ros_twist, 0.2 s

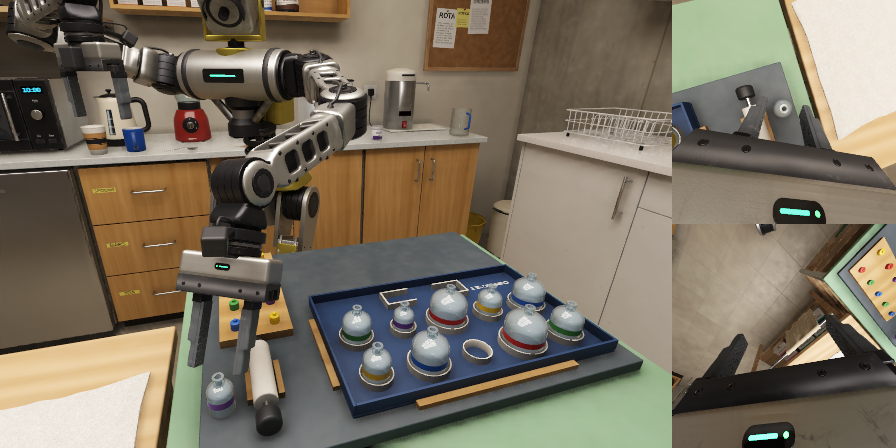R 394 -90 1130, 0 0 -100, 0 100 0, 110. L 682 355 897, 49 5 -87, 11 -99 0, 46. Base. Camera 956 593 1207, -87 -30 -38, -33 94 0

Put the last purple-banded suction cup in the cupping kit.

right_twist: {linear: {x: 0.000, y: 0.000, z: 0.000}, angular: {x: 0.00, y: 0.00, z: 0.00}}
right_gripper: {position: 0.110}
left_twist: {linear: {x: 0.004, y: -0.008, z: -0.012}, angular: {x: 0.00, y: 0.00, z: 0.00}}
left_gripper: {position: 0.046}
cmd_vel: {linear: {x: 0.000, y: 0.000}, angular: {z: 0.00}}
